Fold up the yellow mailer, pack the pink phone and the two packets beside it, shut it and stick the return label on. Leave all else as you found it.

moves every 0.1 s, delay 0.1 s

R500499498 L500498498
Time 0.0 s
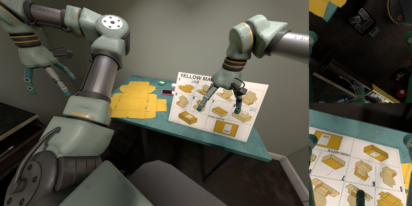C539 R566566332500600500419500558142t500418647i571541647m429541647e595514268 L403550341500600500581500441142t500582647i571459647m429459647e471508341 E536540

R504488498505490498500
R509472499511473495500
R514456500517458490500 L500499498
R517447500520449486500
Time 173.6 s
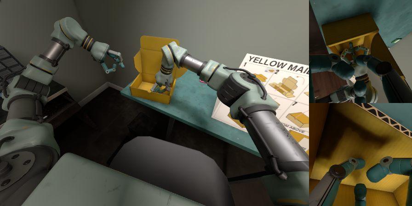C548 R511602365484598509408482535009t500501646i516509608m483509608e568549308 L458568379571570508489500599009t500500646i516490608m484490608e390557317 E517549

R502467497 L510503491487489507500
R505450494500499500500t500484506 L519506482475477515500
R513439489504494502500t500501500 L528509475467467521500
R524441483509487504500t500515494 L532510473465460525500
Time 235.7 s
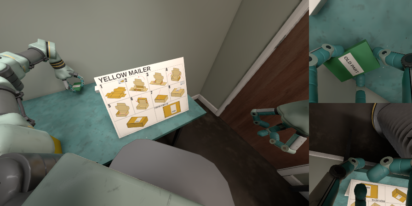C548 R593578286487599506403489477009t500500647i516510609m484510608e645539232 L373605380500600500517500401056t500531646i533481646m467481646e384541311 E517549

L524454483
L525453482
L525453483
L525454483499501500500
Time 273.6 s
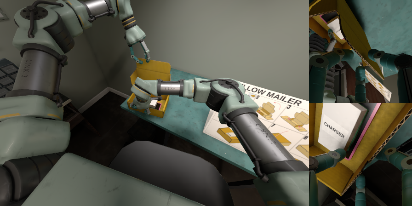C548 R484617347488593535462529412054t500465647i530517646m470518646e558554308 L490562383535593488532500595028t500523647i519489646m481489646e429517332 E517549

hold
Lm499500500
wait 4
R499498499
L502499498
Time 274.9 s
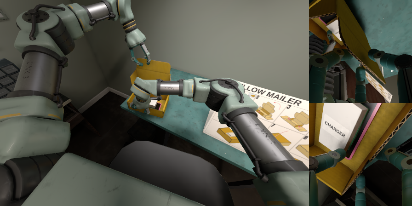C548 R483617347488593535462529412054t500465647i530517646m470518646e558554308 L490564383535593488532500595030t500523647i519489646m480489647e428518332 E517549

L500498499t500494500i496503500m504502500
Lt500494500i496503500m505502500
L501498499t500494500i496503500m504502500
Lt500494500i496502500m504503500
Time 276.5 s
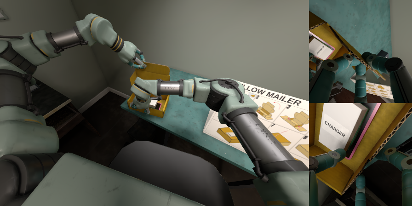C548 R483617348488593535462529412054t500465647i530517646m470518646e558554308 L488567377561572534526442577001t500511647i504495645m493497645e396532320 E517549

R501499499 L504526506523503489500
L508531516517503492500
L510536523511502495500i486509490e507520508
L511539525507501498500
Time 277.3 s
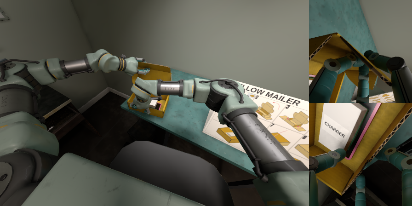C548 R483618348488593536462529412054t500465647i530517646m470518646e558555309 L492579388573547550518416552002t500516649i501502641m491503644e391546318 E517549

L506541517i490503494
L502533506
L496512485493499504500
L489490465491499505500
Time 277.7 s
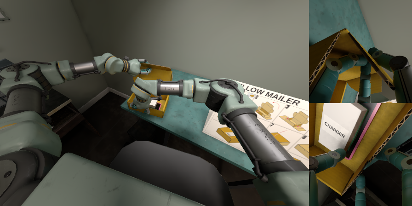C548 R483618348487593535462529412054t500465647i530517646m470518646e558555308 L493584394573545551517415551010t500524651i501505641m491506643e395549321 E517549

L484476448489499505500
L482471444490499505500t500470486e475480476
L486478458492499504500e484483483
L493484477t500478488
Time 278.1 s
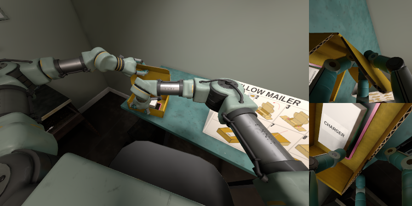C548 R483617348488593535462529412054t500465647i530517646m470518646e558555308 L489577380570553548520421559000t500514649i501499642m492501645e389545315 E517549

Lt500480489i488508492
hold
hold
Rm500498500
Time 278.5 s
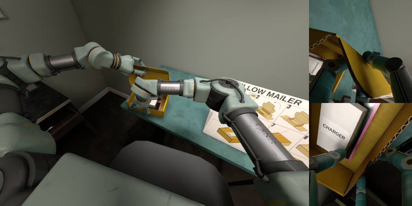C548 R483617347487593535462528412055t500465647i530518646m470519646e558554308 L487574376569556546521423561000t500513648i502498643m492499645e386541312 E517549

R500493497 L500498497t500490495i494504496m510504495
R498482493 L499498495t500501500i499500500m501500500
R499468490m500498500 L499497494t500502500i501499500m499499500
R502455489 L499497493t500503500i503499500m498499499
R514454489 L496492484496500502500t500503500i503498500m498498499
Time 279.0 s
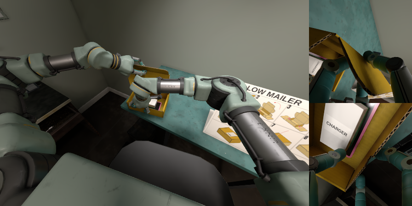C548 R483613346487593535462529412054t500465647i530518646m469517647e558551308 L487574375569556546521423561003t500515649i503497643m490498647e386541312 E517549

R530461486m500501500 L491483468487499507500t500506499i508496501m494495500
R546473484 L489478462484498508500t500514498i517491503m487490501
R554481481 L493482469487498507500t500518496i523488503m482487501
R548487484 L497491482493499504500t500519495i519490502
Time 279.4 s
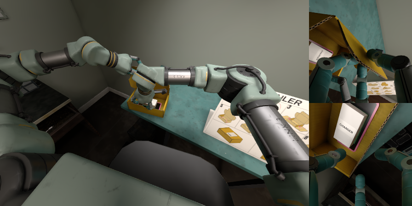C548 R490601343488593536462529412054t500465647i530518646m469517647e567542307 L485570368566563542523430568019t500523648i510493644m485494646e385538310 E517549

R531492489 Lt500514496i512494501m491493500
hold
Lt500497502
Lt500493503
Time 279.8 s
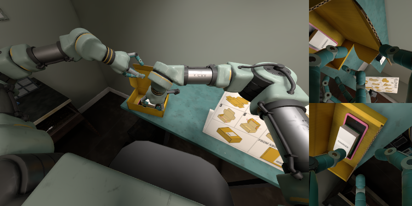C548 R501598339487593536462529412054t500465647i530518646m469518647e578540305 L483568364563567538525435572057t500543643i529483646m470483646e384536310 E517549

Li501499500
Lt500496501
R499499499 L502497499t500498500i497502500m503502500
R481501505 L502491503497499501500t500490500i490506500m510506500
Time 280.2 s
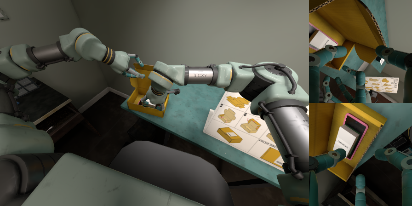C548 R502598339488593535462529412054t500465647i530518646m469518647e578540305 L483568364563567538525436572054t500536646i530483646m470483646e384536309 E517549

R461505511500499500500 L503485507494499502500t500488500
R448513515500498500500 L504479510492498504500i496502500m504502500
R448522515500497500500 L504477511491498504500i497502500m503502500
R463533511 L505475511491497505500t500498500i496503499m505502499
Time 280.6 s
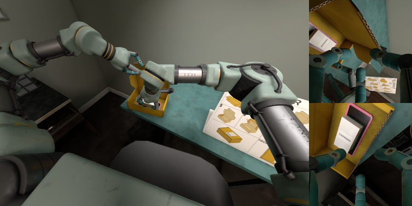C548 R493599342487593535463528412054t500465647i530518646m469518647e569541307 L484565366562570535525440576034t500525646i521488646m478488647e386534312 E517549

R479541507 L506476511492497504500t500494498i489506496m511506496
R493541506 L507489511494498504500t500498499i497501499m503501499
R501536507 L507504512t500501500i502498501m498499501
R502523506 L506518514m495497502
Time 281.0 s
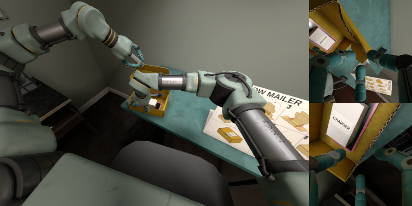C548 R483611345487593534465528411054t500465647i530518646m469518647e559550308 L485559370558576530526448581020t500520645i515491644m485491644e393528316 E517549

L505522515t500502501
L503517511
L502509506
Li501500500
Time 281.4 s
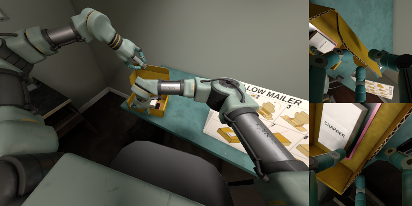C548 R483617347487593535465528411054t500465647i530518646m469518647e559554308 L487565375557577529526450582029t500523646i519488646m481489646e395530319 E517549

hold
hold
hold
Lt500496500i496502500m504502500
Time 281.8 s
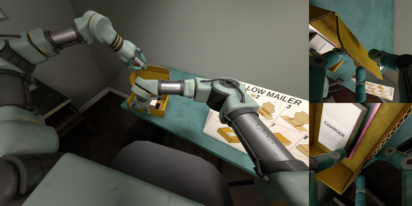C548 R483617347487593535465528411054t500465647i530518646m469518647e559554308 L487566376557577530526449582030t500523646i520488646m481489646e396531319 E517549

R501499499
Lt500495500i496502500
Lt500496500i496502500m504502500
Lt500496500i496502500m504502500
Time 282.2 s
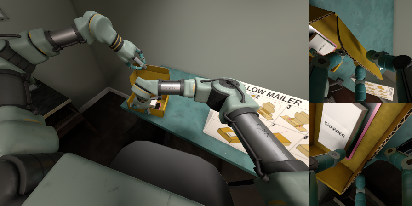C548 R483617347487593535465528411054t500465647i530518646m469518647e559554308 L487566376557577530526449582021t500519646i516490646m484490646e396531319 E517549

Lt500496500i496503500m504502500
Lt500496500i496503500m504503500
Lt500496500i496503500m504503500
Lt500496500i496502500m504503500
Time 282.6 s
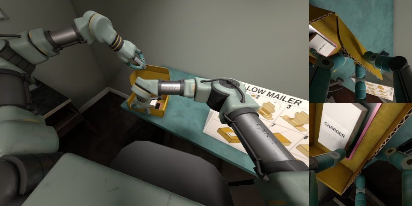C548 R483617347487593535465528411054t500465647i530518646m469518647e559554308 L487566375557577530526449582011t500514646i512493647m488493647e396531319 E517549

Lt500495500i496502500m504502500
Lt500501500i495502500m504502500
Lt500501500i495503500m505503500
Lt500499499i499501499m503503499
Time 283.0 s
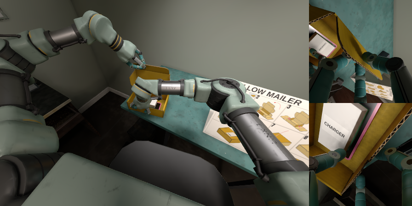C548 R483617347487593535465528411054t500465647i530518646m469518647e559554308 L487566376557577530526449582005t500512647i508495647m492495647e396531319 E517549

Lt500490496i491506494m509506494
Lt500483492i483510487m517510487
Lt500479488i477513481m523513481
Li478513482m522513482
hold
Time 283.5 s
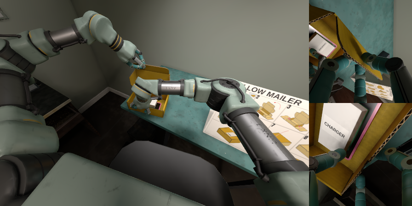C548 R483617347487593535465528411054t500465647i530518646m469518647e559554308 L487566375557577530526449582000t500510646i506496646m495496646e396531319 E517549

hold
L499503495508501496500
L498508492517502492500e477518484
L498514493523503489500e472526480
L499518498525503489500e476527482
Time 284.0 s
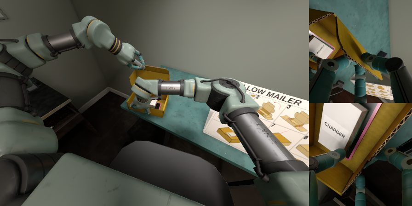C548 R483617347486593535465528411054t500465647i530518646m469518647e559554308 L486567375560571536524440576000t500509646i505496645m495496646e393533317 E517549

L502520508521503490500
L506522516516502493500
L507523521510502495500
L508526523507501497500
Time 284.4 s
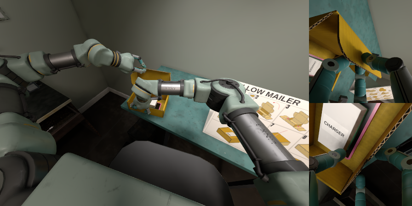C548 R483618348487593535465528411054t500465647i530518646m469518647e559555308 L488572378568554549519422560000t500510646i505497645m495496646e387541314 E517549

L507528521505501498500
L507529520
R500498499 L506530519502500499500
L506531519i478512483
